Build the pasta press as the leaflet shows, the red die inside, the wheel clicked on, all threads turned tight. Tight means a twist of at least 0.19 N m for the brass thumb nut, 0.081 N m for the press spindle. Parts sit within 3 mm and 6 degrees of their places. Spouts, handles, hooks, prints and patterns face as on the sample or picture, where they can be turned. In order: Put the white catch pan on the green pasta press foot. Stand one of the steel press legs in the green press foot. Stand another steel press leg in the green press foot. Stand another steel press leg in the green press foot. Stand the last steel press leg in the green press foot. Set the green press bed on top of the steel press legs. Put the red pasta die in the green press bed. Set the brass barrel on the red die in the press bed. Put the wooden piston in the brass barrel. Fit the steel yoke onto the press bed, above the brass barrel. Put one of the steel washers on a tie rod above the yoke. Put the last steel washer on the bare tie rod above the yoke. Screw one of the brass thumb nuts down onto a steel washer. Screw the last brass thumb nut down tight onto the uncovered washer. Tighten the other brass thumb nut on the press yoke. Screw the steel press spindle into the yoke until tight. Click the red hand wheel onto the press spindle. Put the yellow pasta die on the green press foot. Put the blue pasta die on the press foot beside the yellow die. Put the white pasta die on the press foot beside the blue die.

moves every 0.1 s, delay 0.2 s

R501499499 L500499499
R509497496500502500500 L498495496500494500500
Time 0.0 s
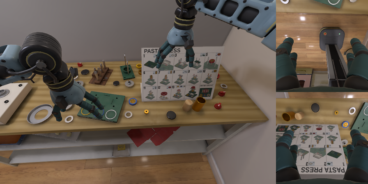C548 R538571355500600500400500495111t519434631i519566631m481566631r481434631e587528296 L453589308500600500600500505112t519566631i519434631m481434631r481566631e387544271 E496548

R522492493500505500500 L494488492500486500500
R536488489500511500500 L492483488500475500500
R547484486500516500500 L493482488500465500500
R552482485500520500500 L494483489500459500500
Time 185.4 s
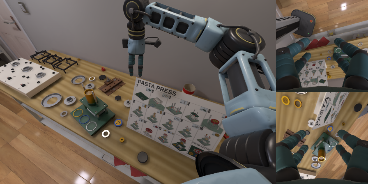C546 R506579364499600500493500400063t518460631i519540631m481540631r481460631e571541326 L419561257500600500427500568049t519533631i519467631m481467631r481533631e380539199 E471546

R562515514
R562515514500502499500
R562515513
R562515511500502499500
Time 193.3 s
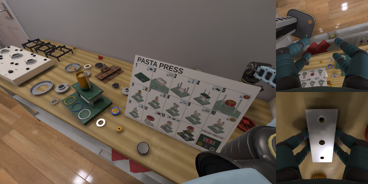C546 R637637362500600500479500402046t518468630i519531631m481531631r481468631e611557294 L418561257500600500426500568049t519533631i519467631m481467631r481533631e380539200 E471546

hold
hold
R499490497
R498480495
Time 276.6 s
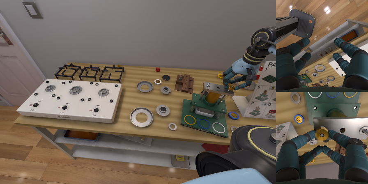C546 R611596354504600507415500552019t518482630i519518631m481505626r481494626e617542273 L419561257500600500427500568049t519533631i519467631m481467631r481533631e380539200 E471546

R503498494500535499500t500496500i500504500m500504500r500496500e500500500
R501499497500515500500t500496500i500504500m500505500r500496500
Rr500497500
Rt500499500i500501500m500509502r500492502
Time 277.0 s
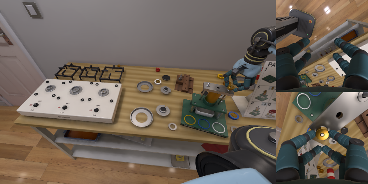C546 R613596352508600503460500591026t518479630i519521631m481508627r481491627e617542274 L419561258500600500426500568049t519533631i519467631m481467631r481533631e380539200 E471546

R499499498i500501500m500510503r500490503
Rt501499500m500510503r500490503
Rm500507502r500493502
R499499500500488500500t500499501m500505502r500495502
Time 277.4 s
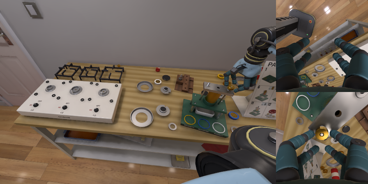C546 R613596352508600503461500592029t518477630i519523631m481517629r481483629e617542274 L419561258500600500426500568049t519533631i519467631m481467631r481533631e380539200 E471546

R497499503500466500500r500497501
R495499505500445500500
R492499505500434500500
R491499504500431500500e501505499
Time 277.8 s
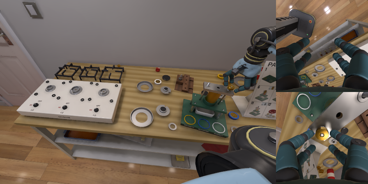C546 R612596353507600505441500581031t518476631i519524631m481523631r481477631e617542274 L419561258500600500427500568049t519533631i519467631m481467631r481533631e380539200 E471546

R490499502501431500500e501506500
R490499500501431500500e501505499
R490499498500431500500e501506499
R490499495500431500500
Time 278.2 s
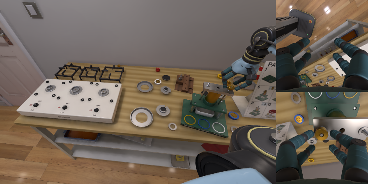C546 R609595354501600508401500513031t518476631i519524631m481524631r481477631e618543274 L419561258500600500426500568049t519533631i519467631m481467631r481533631e380539200 E471546

R491499494500431500500
R491499492500430500500
R493499490500430500500
R495499489500430500500e500503501
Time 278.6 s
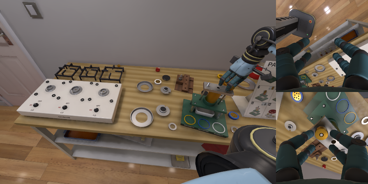C546 R606595353495600506423500436031t518476631i519524631m481524631r481476631e618545274 L419561258500600500427500568049t519533631i519467631m481467631r481533631e380539200 E471546

R498499489500431500500e501506499
R500500488500431500500e501506500
R501499489500431500500e500502501
R503500489500431500500e500501500
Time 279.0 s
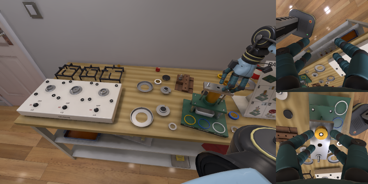C546 R604595350492600500496500400031t518476631i519524631m481524631r481476631e618546274 L419561258500600500426500568049t519533631i519467631m481467631r481533631e380539200 E471546

R505499490500431500500e500502500
R507499491500430500500e500501501
R509499493500430500500e500501500
R510499494500430500500e500501501
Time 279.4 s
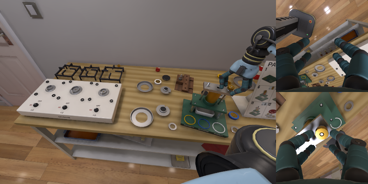C546 R605595347494600494571500429031t518476631i519524631m481524631r481476631e618546274 L419561258500600500426500568049t519533631i519467631m481467631r481533631e380539200 E471546

R510499497500431500500e500501500
R510499499500431500500e500501501
R510500501500431500500
R509499503500431500500
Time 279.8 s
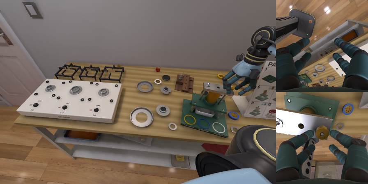C546 R609595345500600492600500505031t518476631i519524631m481524631r481476631e618546274 L419561258500600500426500568049t519533631i519467631m481467631r481533631e380539200 E471546

R508499505500430500500
R506499506500430500500t500506500i500495500m500495500r500504500e500501501
R505499508500431500500e500502501
R502499507500443500500t500506500m500495500r500504500e500502501
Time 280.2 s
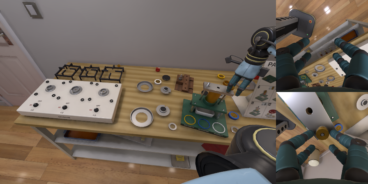C546 R612595347506600494564500577031t518476631i519524631m481523631r481477631e618546274 L419561258500600500427500568049t519533631i519467631m481467631r481533631e380539200 E471546

R501499503501465499500i500498500m500496500r500504500e500500500
Rt500506498i500492498m500493498r500507498
Rt500517492i500475489m500477489r500523490
R500499499500500500500t500525487i500463479m500467480r500533481
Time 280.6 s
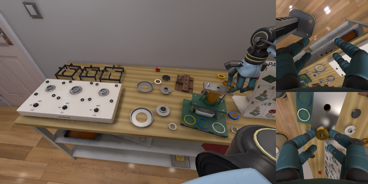C546 R613595349509600499509500600022t518482632i519520631m481518631r481482631e618547274 L419561258500600500426500568049t519533631i519467631m481467631r481533631e380539200 E471546

Rt500521490i500467482m500476486r500523487
Rt500518492i500471486m500487493r500513493
R500499497500512500500t500515493i500475488m500490495r500509495
R499499494500534500500t500514494i500477490m500492496r500508496
